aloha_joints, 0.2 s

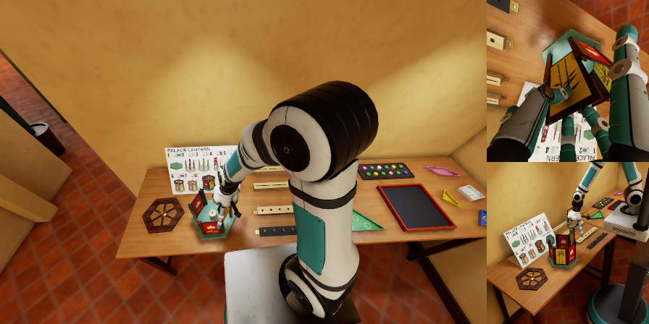R joints -29 15 136 17 19 -45, 401 215 1086, 11 17 -98, 52 83 20, 1, tips 0 -6 145, 98 -32 142, 6 8 148, -5 7 148, -89 -29 145. Torso joints 873. Base. Camera 18 178 1816, 64 -8 -76, -13 -99 0
[-0.502, 0.269, 2.381, 0.300, 0.325, -0.781, 0.00, 0.000, -0.006, 0.145, 0.098, -0.032, 0.142, 0.006, 0.008, 0.148, -0.005, 0.007, 0.148, -0.089, -0.029, 0.145, 0.873, 0.000, 0.000, 0.000]

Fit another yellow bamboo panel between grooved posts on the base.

[-0.501, 0.365, 2.377, 0.413, 0.237, -0.899, 0.05, 0.000, 0.016, 0.128, 0.100, -0.033, 0.140, -0.005, -0.008, 0.136, 0.006, -0.008, 0.137, -0.089, -0.029, 0.145, 0.874, 0.000, 0.000, 0.000]
